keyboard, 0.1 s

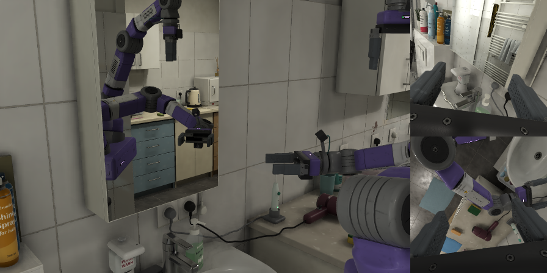R 457 38 920, 0 100 0, -100 0 5, 94. L 198 326 1048, -100 0 -4, -4 0 100, 94. Camera 1530, 0 23 97, 100 0 0

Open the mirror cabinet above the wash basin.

R> d2 f3 w6 i1 e1 j2 L> a9 w9 x40
